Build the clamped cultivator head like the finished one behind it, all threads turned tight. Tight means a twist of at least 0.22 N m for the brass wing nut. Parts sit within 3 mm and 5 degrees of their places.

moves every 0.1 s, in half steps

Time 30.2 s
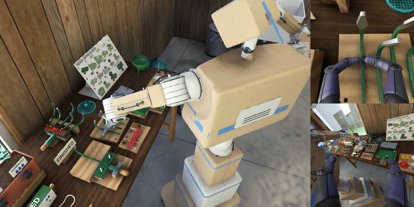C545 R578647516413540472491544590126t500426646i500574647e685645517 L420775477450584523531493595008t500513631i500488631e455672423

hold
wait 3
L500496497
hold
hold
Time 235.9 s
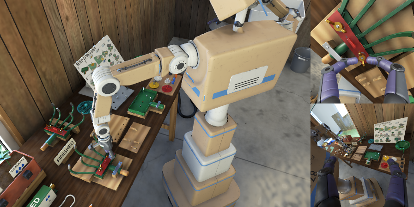C545 R582647564413540472491544590126t500426646i500574647e689644565 L435762425500600500433500574018t500518630i500483630e451638426

L503488500500374500500
L503488500500376500500
L503488500500376500500
L501490498500376500500
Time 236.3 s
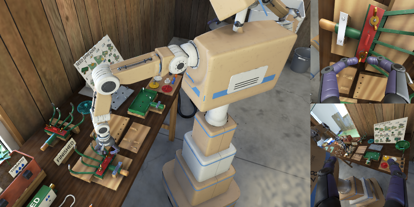C545 R582648564413540472491544590126t500426646i500574647e689644565 L435760425500600500400500494019t500518630i500483630e451636426

L501494498500376500500
L503498500500374500500
L503498500500374500500
L504498498500372500500
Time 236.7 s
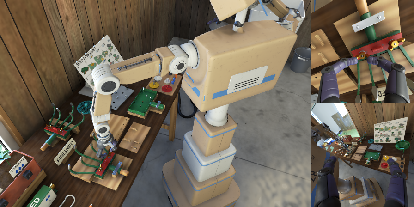C545 R582648564413540472491544590126t500426646i500574647e689644565 L435760425500600500442500418019t500518630i500483630e451635426

L502498497500372500500
L501502498500374500500
L503506500500374500500
L503510500500374500500
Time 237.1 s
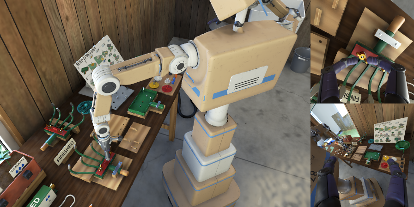C545 R582648564413540472491544590126t500426646i500574647e689644565 L435762425500600500528500404019t500518630i500483630e451636426

L503512500500388500500
L503510500500474500500
L501504498500564500500
L504500498500616500500
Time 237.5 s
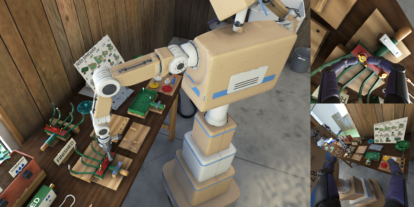C545 R582647564413540472491544590126t500426646i500574647e689644565 L435764425500600500529500404019t500518630i500483630e451639426

L504498498500626500500
L503498500500628500500
L503496500500626500500
L503496500502626501500
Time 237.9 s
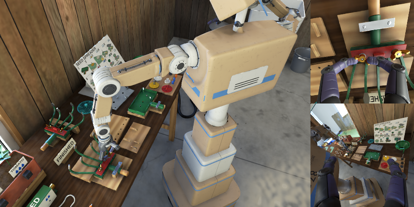C545 R582648564413540472491544590126t500426646i500574647e689644565 L435764425500600500443500418019t500519630i500483630e451639426

L501498498502626501500t500499500
L501498498500626500500
L503496500500626500500
L503496500500628500500
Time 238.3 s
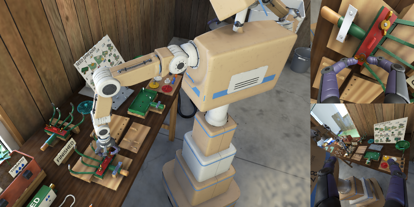C545 R582648564413540472491544590126t500426646i500574647e689644565 L435764425500600500400500494019t500518630i500482631e451639426

L503496500500628500500
L503498500500624500500
L503498500500626500500
L503496500500628500500
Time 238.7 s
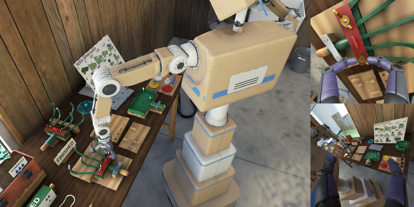C545 R582647564413540472491544590126t500426646i500574647e689644565 L435764425500600500433500574019t500518630i500482631e451639426

L501496498502626501500
L501496498502624501500
L501496498500610500500
L501494498500526500500
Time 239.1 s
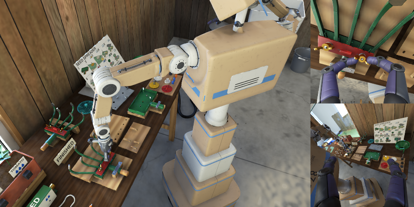C545 R582648564413540472491544590126t500426646i500574647e689644565 L435764425501600500505500600019t500518630i500482631e451639426

L503490500500436500500
L503488500500384500500
L503488500500376500500
L501488498499374502500
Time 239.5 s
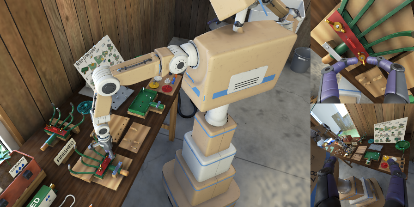C545 R582647564413540472491544590126t500426646i500574647e689644565 L435762425500600500434500575019t500518630i500483630e451638426

L502488497499374502500
L503488500500372500500
L503490500502374501500
L503492500500372500500
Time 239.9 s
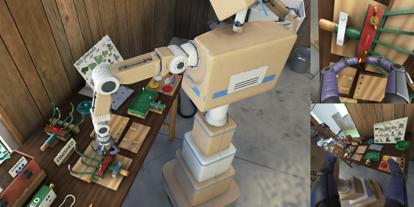C545 R582648564413540472491544590126t500426646i500574647e689644565 L435760425500600500400500495019t500518630i500483630e451636426

L501494498500374500500
L501496498500372500500
L502498497500374500500
L503498500500374500500
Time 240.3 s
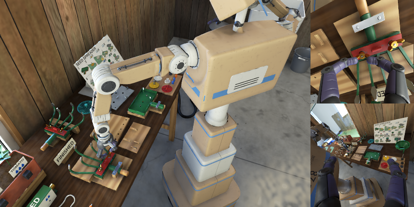C545 R582648564413540472491544590126t500426646i500574647e689644565 L435760425500600500442500418019t500518630i500483630e451635426

L503498500500376500500
L503502500500374500500
L503506500500376500500
L503510500499374502500
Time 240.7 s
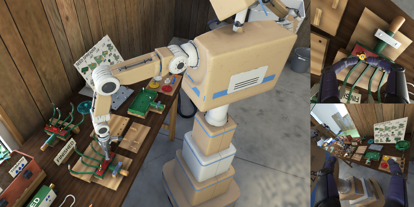C545 R582648564413540472491544590126t500426646i500574647e689644565 L435762425500600500528500404018t500518630i500483630e451637426

L503512500499388502500
L503510500502474501500
L501504498502564501500
L502500497500612500500
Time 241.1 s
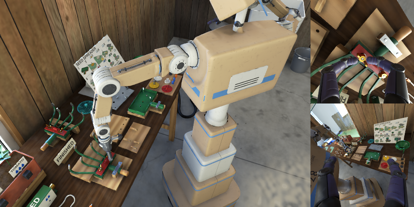C545 R582647564413540472491544590126t500426646i500574647e689644565 L435764425500600500528500404018t500518630i500483630e451639426

L503498500500624500500
L503498500500624500500
L503498500500626500500
L503496500500624500500
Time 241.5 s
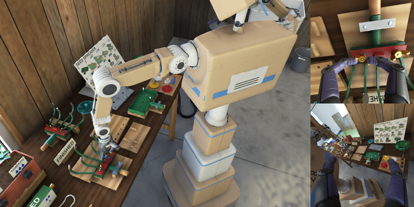C545 R582648564413540472491544590126t500426646i500574647e689644565 L435764425500600500444500417019t500518630i500483630e451639426

L503496500500626500500
L503498500500626500500
L503498500500626500500
L503496500500626500500
